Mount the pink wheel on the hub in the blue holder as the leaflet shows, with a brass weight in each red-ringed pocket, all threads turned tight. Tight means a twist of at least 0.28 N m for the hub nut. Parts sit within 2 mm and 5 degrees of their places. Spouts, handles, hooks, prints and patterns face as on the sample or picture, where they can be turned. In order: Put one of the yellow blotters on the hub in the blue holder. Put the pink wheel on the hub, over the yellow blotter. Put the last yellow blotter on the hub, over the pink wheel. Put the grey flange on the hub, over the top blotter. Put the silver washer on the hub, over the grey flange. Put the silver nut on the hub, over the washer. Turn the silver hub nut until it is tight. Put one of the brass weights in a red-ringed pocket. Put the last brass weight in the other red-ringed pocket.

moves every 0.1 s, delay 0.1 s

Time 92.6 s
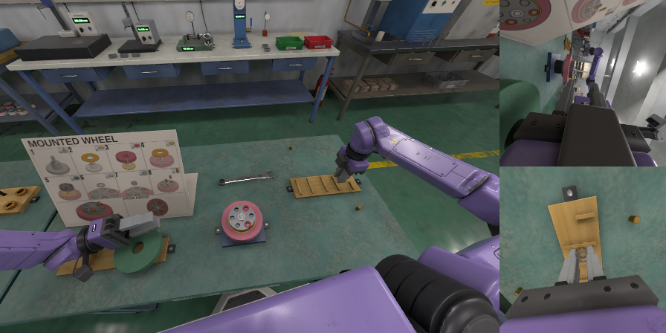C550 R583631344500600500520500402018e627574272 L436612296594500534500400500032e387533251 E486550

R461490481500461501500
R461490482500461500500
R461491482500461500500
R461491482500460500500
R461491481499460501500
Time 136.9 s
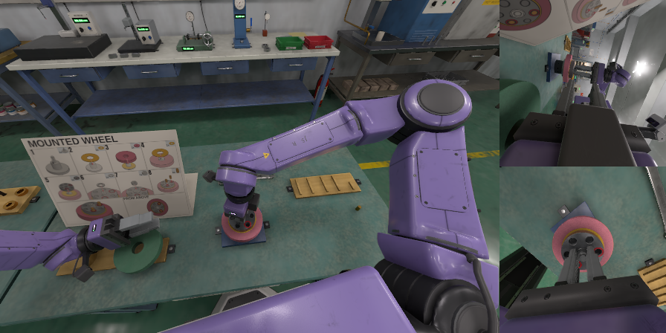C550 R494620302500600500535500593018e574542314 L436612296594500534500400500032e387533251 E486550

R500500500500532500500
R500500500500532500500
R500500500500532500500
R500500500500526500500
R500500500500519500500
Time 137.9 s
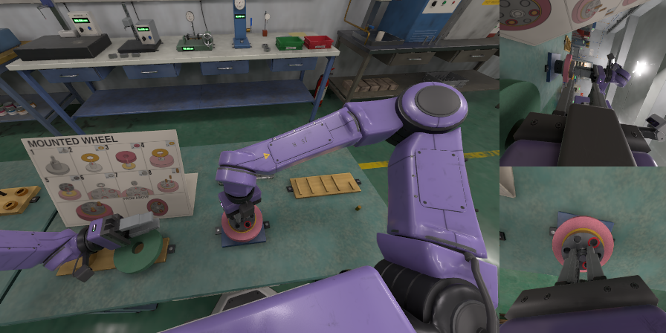C550 R494620302500600500588500547018e574543315 L436612296594500534500400500032e387532251 E486550

R500500500500525500500
R500500500500530500500
R500500500500532500500
R501500500500532500500
R501500500500532500500
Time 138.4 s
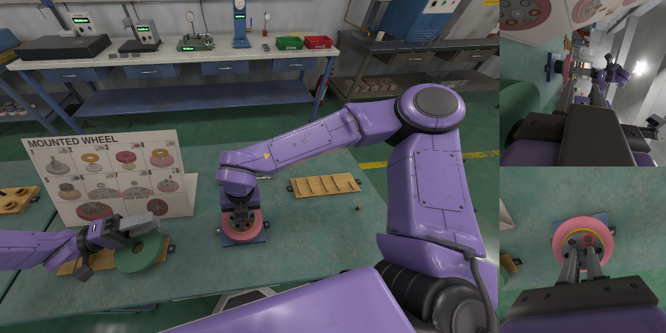C550 R494620302500600500600500505018e574544315 L436612296594500534500400500032e387532251 E486550

R501500500500532500500
R501500499500532500500
R501500499500530500500
R501500500500490500500
hold
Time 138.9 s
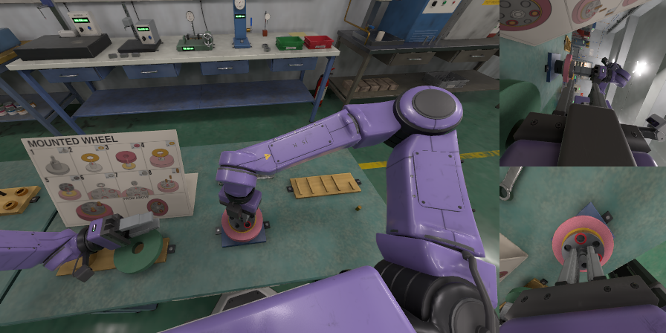C550 R494620302500600500591500459019e575545315 L436612296594500534500400500032e387532251 E486550

hold
hold
hold
R501500500500498500490
hold
hold
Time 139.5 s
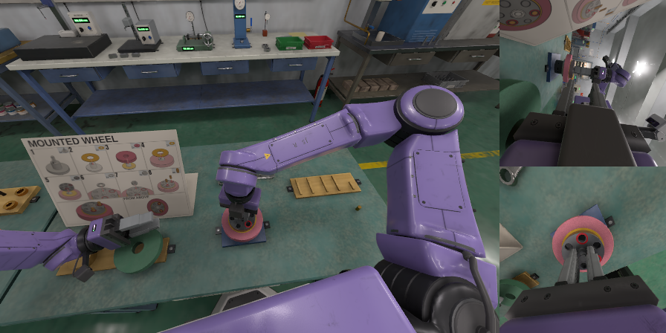C550 R494620302500600500597500477018e575545315 L436612296594500534500400500032e387533251 E486550

hold
R501500500500501500500
R501500500500505500500
R501500500500508500500
R501500500500510500500
R500500500500510500500
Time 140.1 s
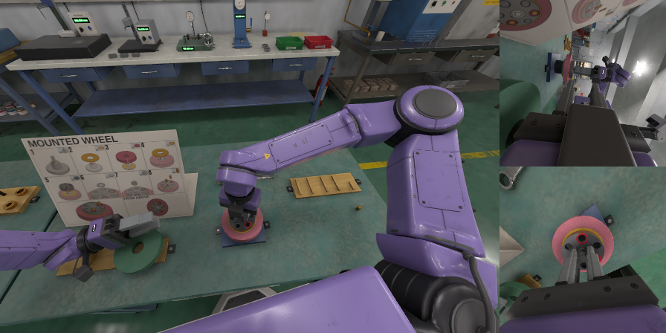C550 R494620302500600500596500471018e575545315 L436612296594500534500400500032e387533251 E486550

R501500500500508500500
R501500500500506500500
hold
hold
hold
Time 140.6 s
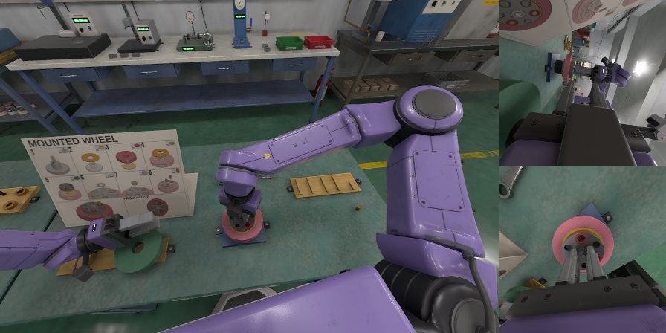C550 R494620302500600500593500463018e575545315 L436612296594500534500400500032e387532251 E486550

R501500500500504500500
R501500500500506500500
R501500500500506500500
hold
hold
hold
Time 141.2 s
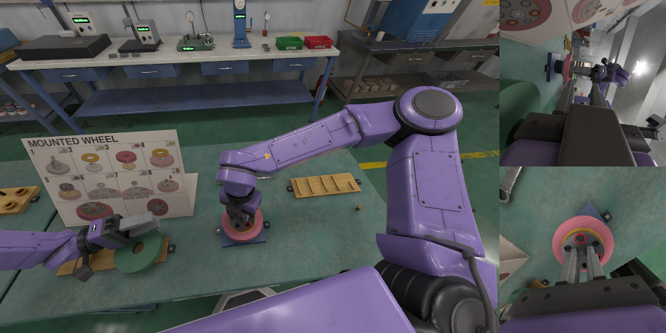C550 R494620302500600500591500459018e575545315 L436612296594500534500400500032e387532251 E486550

R501500500500501500512
hold
hold
hold
hold
hold
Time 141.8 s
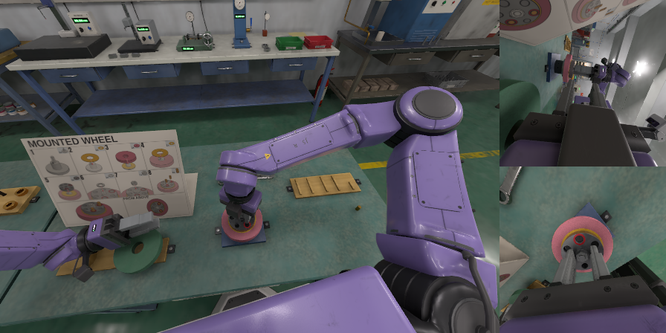C550 R494620302500600500591500458030e575545315 L436612296594500534500400500032e387532251 E486550

R501492500
R505483501
R519476503
R534476505500501500500
R549481508
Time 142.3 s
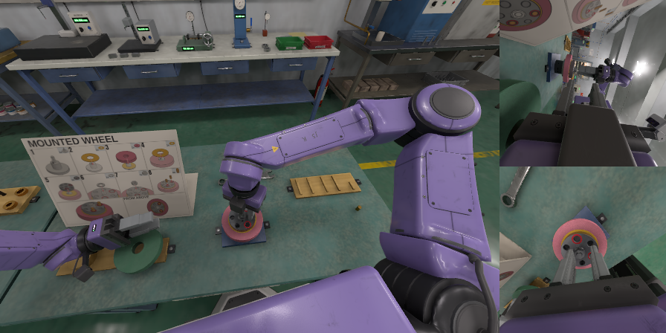C550 R499614303500600500591500458030e579543313 L436612296594500534500400500032e387533251 E486550

R558487511
R563494512500501499500
R564497511
R563500511500501499500
R563500511
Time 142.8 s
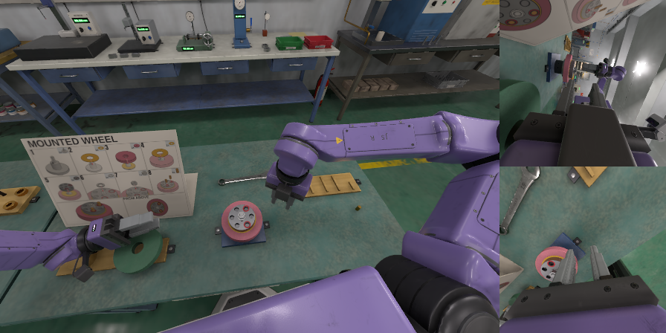C550 R525609308499600500590501456030e606547299 L436612296594500534500400500032e387533251 E486550

R563500511500501499500
R564500511
R563501511
R563501511500501498500
R563501511
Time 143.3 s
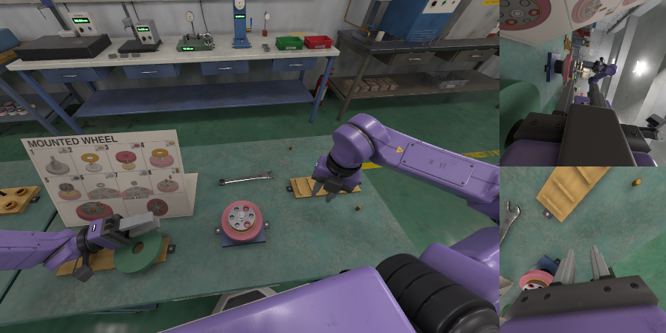C550 R555609313499600500589501455030e626569275 L435612296594500534500400500032e387533251 E486550

R564502511e507535457
R563507510499501499500
R561515510499502499500
R554528509
R547539508500501498500
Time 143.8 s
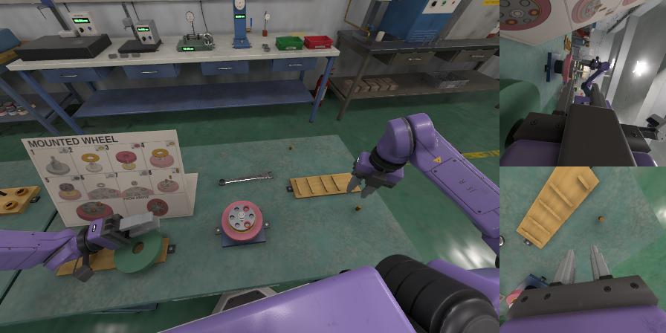C550 R580611318498600500589501454030e629586255 L436612296594500534500400500032e387533252 E486550

R537545506
R528544505
R517536503500501499500
R508525502
R502513501
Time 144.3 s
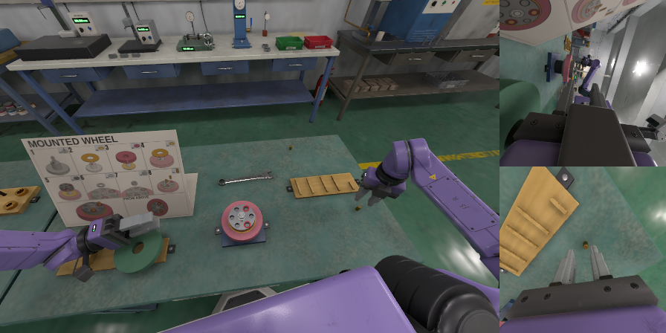C550 R597631320499600499588500453030e628593245 L436612296594500534500400500032e387533251 E486550

hold
R500501499
hold
hold
hold
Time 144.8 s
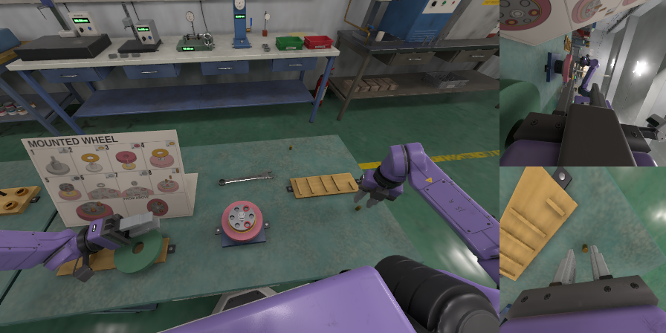C550 R597633320500600500588500452030e628594244 L436612296594500534500400500032e387533251 E486550

hold
R500505496
R500511493
R500515493
R500515496
R500515498
R500513499
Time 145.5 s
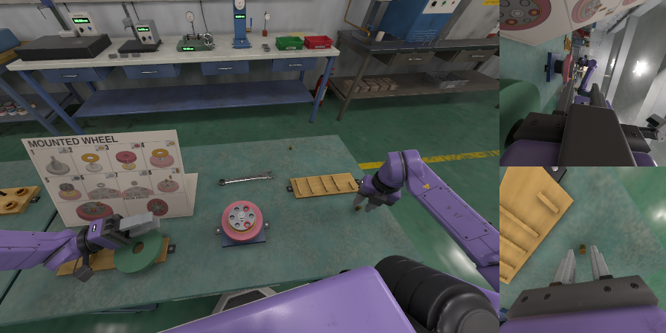C550 R597638318500600500588500452030e627595241 L436612296594500534500400500032e387533252 E486550

R500508500
R500503500
hold
hold
R500500500500500500478
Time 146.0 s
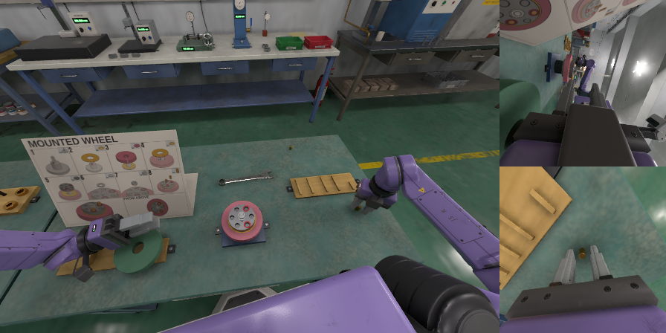C550 R597641318500600500588500452030e626596240 L436612296594500534500400500032e387533251 E486550

hold
hold
hold
hold
R500500500500500500496
R500500500500500500504
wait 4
R499492500
R496483501501499500500
R484476505501496500500
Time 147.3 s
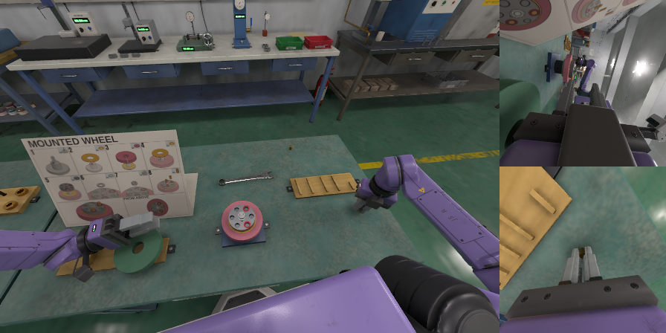C550 R597641318500600500588500452011e626596240 L436612296594500534500400500032e387533251 E486550

R470475509500493500500
R455478514500491500500
R446482516500491500500
R441485513500490500500
R439485508500490501500
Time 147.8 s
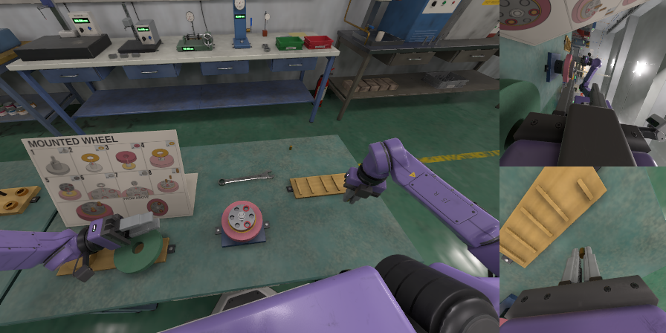C550 R582631323501600500592500462011e629590254 L436612296594500534500400500032e387533251 E486550

R439484501500490501500
R439484496500490501500
R440484491500490501500
R439484487500490502500
R439484485500490502500
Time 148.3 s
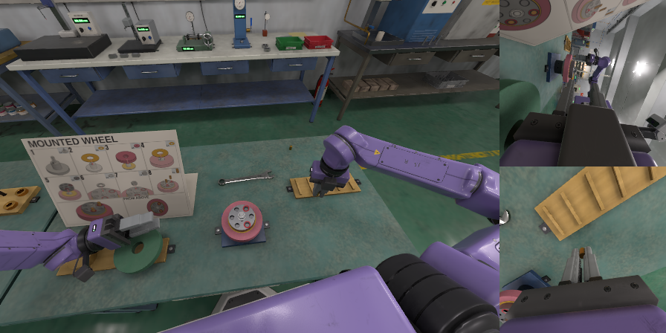C550 R554623323502600500597498477011e625566279 L436612296594500534500400500032e387533251 E486550

R439485485500490502500
R440485483500490502500
R441485479499490502500
R443484474499490501500e455476529
R445484469500489501500
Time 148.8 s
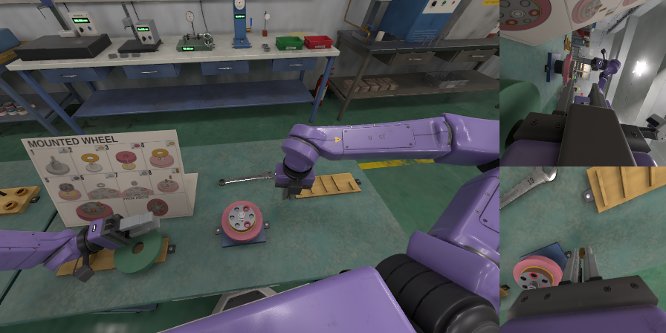C550 R527616315501600501600499493011e606544297 L436612296594500534500400500032e387533251 E486550

R449485463500489501500
R453487460499490502500
R460495462499491502500
R467505469499492502500
R479513481499494501500
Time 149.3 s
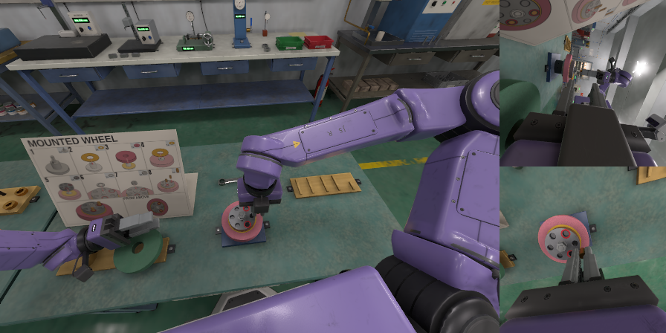C550 R504610299501600501600499510011e585534306 L436612296594500534500400500032e387532251 E486550

R490516491499496501500
R497511498
hold
hold
R500500500
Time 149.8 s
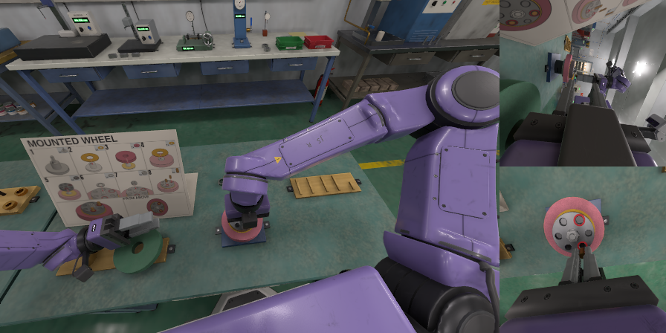C550 R498615294500600500599500516011e577535309 L436612296594500534500400500032e387532251 E486550

hold
hold
hold
R500501501
R500503502
R500504503500499500500
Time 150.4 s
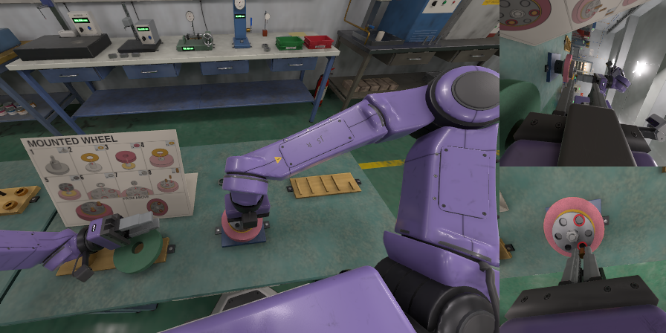C550 R498615294500600500599500516011e577535310 L436612296594500534500400500032e387532251 E486550

R500504503
R500504502
R500505500
R500506499
R500506499
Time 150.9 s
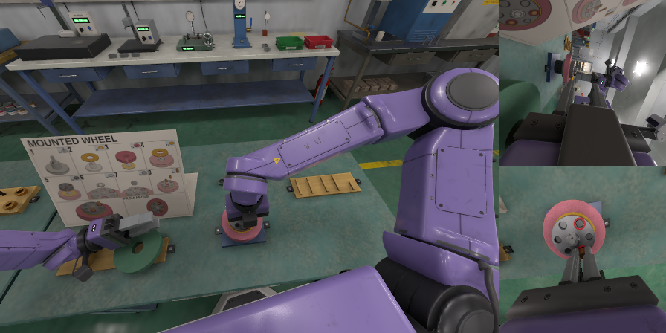C550 R498617295500600500599500517011e577536310 L436612296594500534500400500032e387532251 E486550

R500506500
R500506500
R500504500
hold
hold
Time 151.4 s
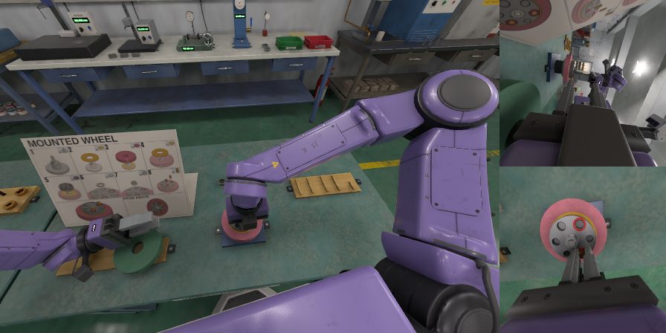C550 R498620295500600500599500517011e576537311 L436612296594500534500400500032e387532251 E486550

R500501500500500500510
hold
hold
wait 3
R501492501
R502484505
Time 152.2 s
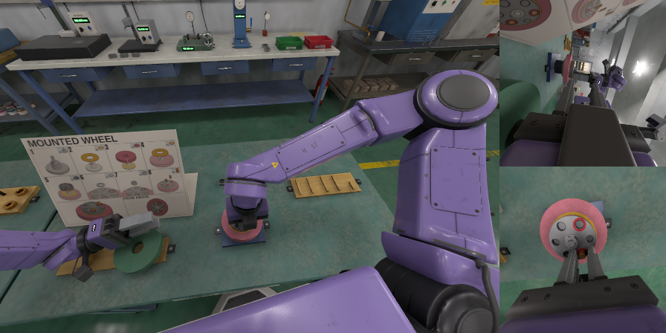C550 R498620295500600500599500517021e576537311 L436612296594500534500400500032e387532251 E486550

R508477516
R515476529500499500500
R521479542
R525485550500498500500
R527492555
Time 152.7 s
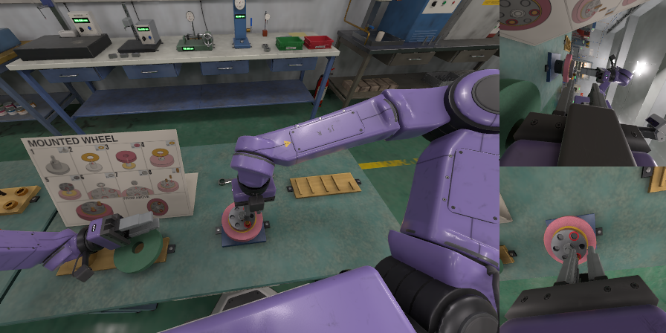C550 R502612303500600500598500517021e585536307 L436612296594500534500400500032e387532251 E486550

R527497556501498499503
R527499556
R527500556501498499500
R528500557
R528500557
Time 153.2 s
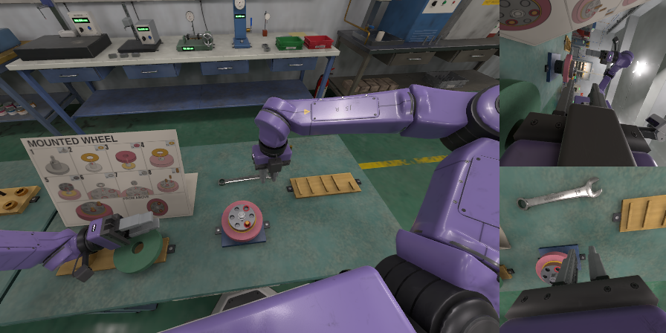C550 R515609330500600500598500520024e594539304 L436612296594500534500400500032e387532251 E486550

R528500557500499500500
R528501556500498500500
R527501556501498499500
R527501556501498499503
R527500557
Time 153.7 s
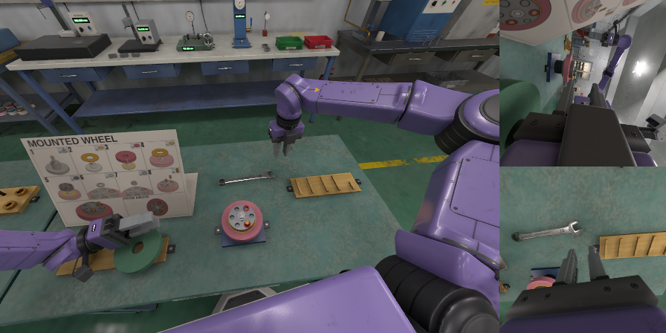C550 R528609356500600499597501523024e594542305 L436612296594500534500400500032e387532251 E486550

R528502557501498500500
R527508555
R525517553501498499500
R522530547
R519540541501498499500
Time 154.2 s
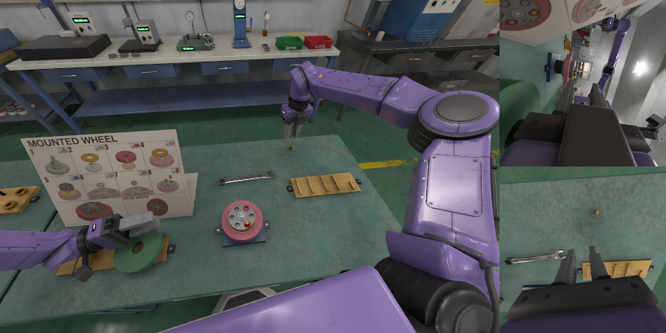C550 R541611382500600499597501525027e585546312 L436612296594500534500400500032e387532251 E486550

R515545532
R512543524
R507534515501499500500
R502524507
R500513502
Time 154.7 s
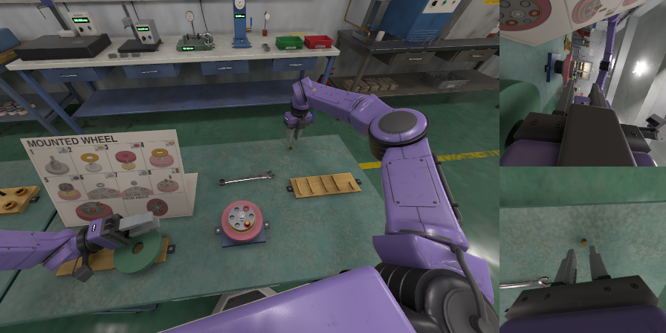C550 R548629396500600499596500527027e576559319 L436612296594500534500400500032e387532251 E486550

hold
hold
hold
hold
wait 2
R501506498
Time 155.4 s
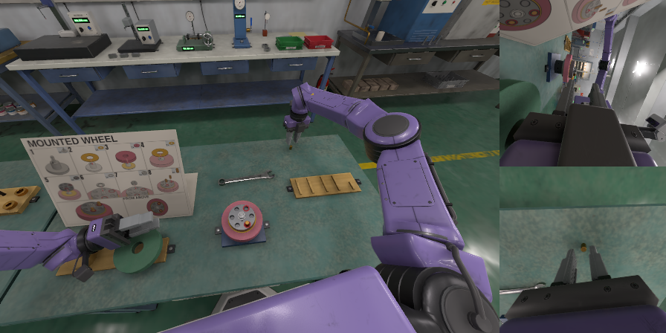C550 R548633397500600500596500527027e576561319 L436612296594500534500400500032e387532251 E486550

R502511497
R502516497
R501515498
R501515499
R500513499
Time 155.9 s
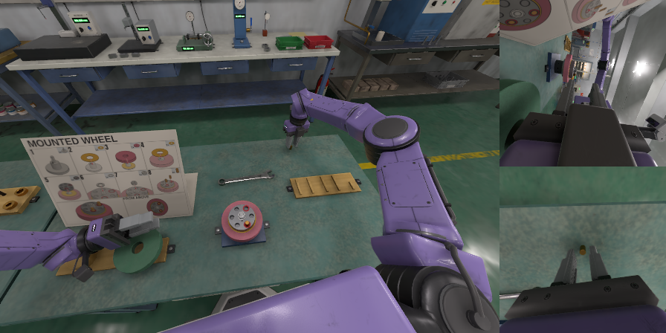C550 R548638396500600500596500527027e577562319 L436612296594500534500400500032e387532251 E486550

R500508500
hold
hold
R500500500500500500481
hold
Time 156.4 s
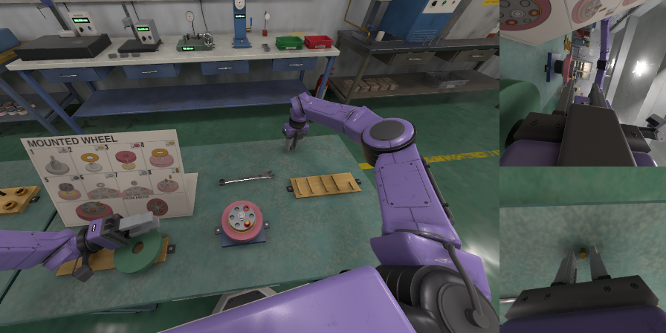C550 R549641396500600500596500527027e577564320 L436612296594500534500400500032e387532251 E486550

hold
hold
R500500500500500500496
R500500500500500500504
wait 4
R500491500500499500500
R499481498500496500500
R497466494500490500500
R494455488500484500500
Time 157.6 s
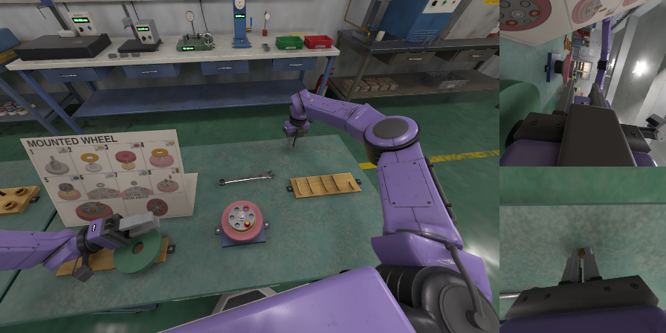C550 R548637395500600500595500530011e577563319 L436612296594500534500400500032e387532251 E486550

R489447481500477500500
R486445474500472500500
R480451465499468500500
R476461458499466500500
R472476451499466500500
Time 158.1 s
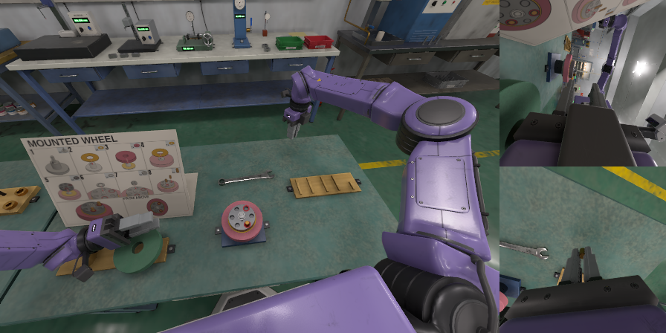C550 R542614384500600501575499566011e584549313 L436612296594500534500400500032e387532251 E486550

R469488446499468500500
R467496443499469500500
R467499443499469500500
R467500442499469500500
R467500442499470500500
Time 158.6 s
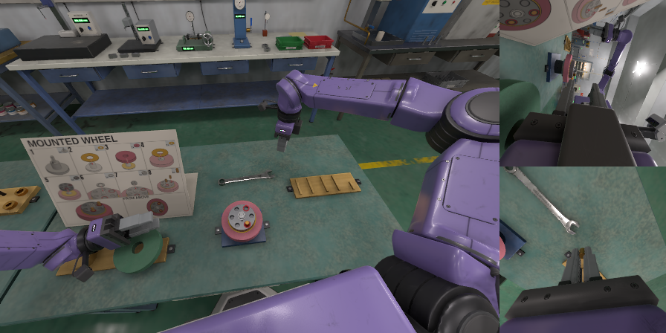C550 R529609362500600501537499593011e592542307 L436612296594500534500400500032e387532251 E486550

R467500442499470500500
R467500443499470500500
R466501443499469500500
R466501443499469500500
R467500442499469500500
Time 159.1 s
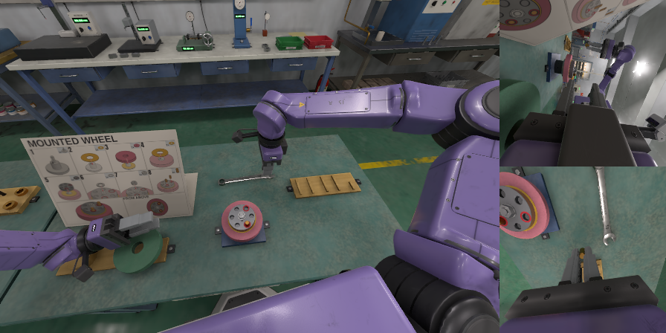C550 R514609335501600501489499599011e591538305 L436612296594500534500400500032e387532251 E486550

R468499443499470500500
R471504449499472501500
R476510458499475501500
R485517474499482501500
R493518488499489500500
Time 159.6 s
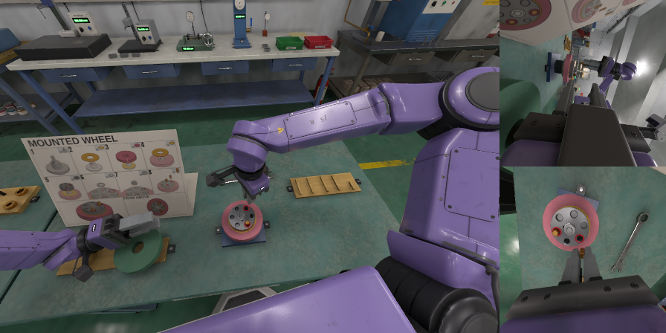C550 R499611310500600501442499582011e582535308 L436612297594500534500400500032e387532251 E486550

R498513497
hold
hold
hold
hold
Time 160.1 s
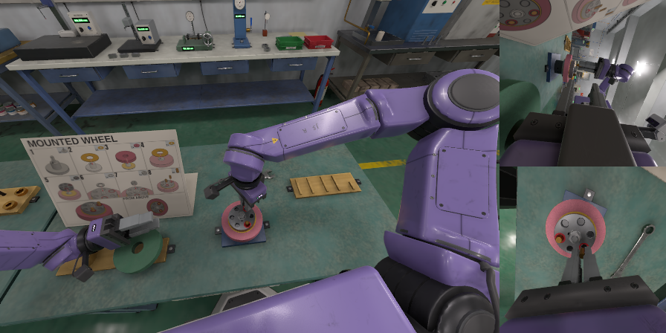C550 R498615308500600500437500578011e579536310 L436612296594500534500400500032e387532251 E486550

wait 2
R499501500
R498503501
R498505501
R499505501
R500505500
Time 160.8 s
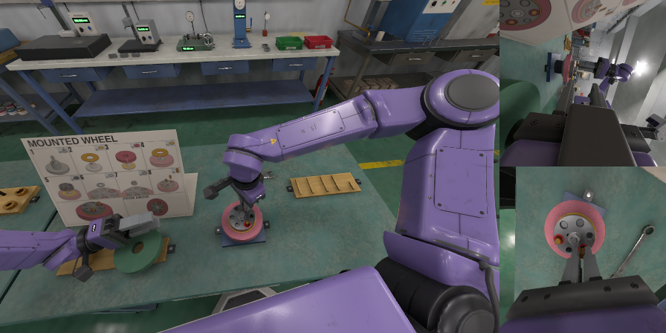C550 R498616308500600500437500578011e578537310 L436612296594500534500400500032e387532251 E486550

R500505500
R500506500
R500506500
R500506500
R500506500
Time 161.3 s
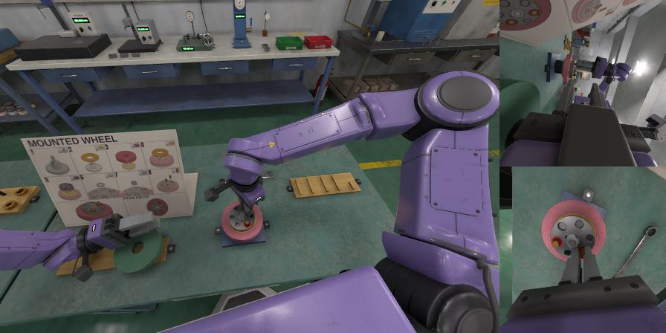C550 R498619309500600500437500578011e577538311 L436612296594500534500400500032e387532251 E486550

hold
hold
hold
R500500500
hold
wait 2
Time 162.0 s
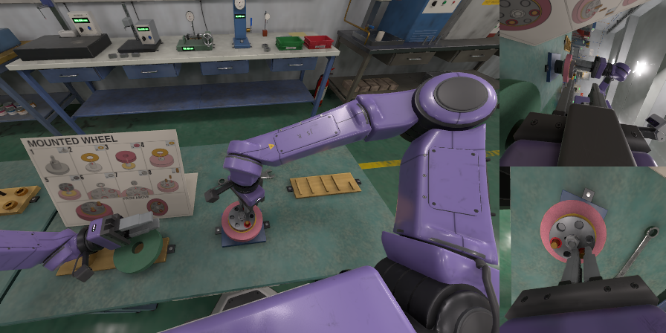C550 R498620309500600500437500578011e577538311 L436612296594500534500400500032e387532251 E486550

hold
R500500500500500500510
R500500500500500500509
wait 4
R500494500
R501486500500499501503
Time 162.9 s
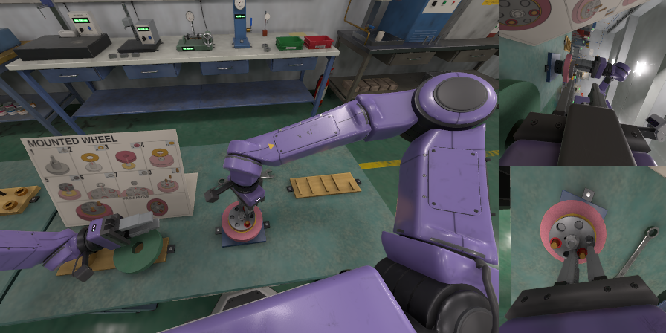C550 R498620309500600500437500578020e577538311 L436612296594500534500400500032e387532251 E486550

R506474500
R514465500500500500509
R526461502
R536463503500500500506
R539468504500500500500
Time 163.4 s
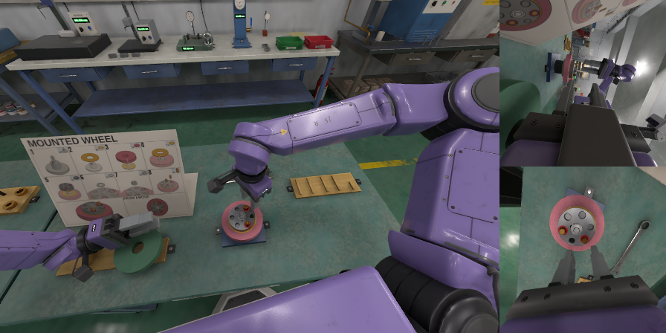C550 R501610309500600500437499578032e584534306 L436612296594500534500400500032e387532251 E486550

R536473503
R527480502
R518486501
hold
R503497500500500499503
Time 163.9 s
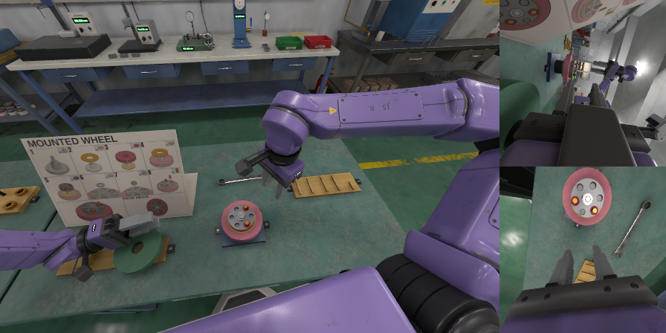C550 R516596310499600501437499578038e599535297 L435612296594500534500400500032e387532251 E486550

R501500500
hold
hold
hold
hold
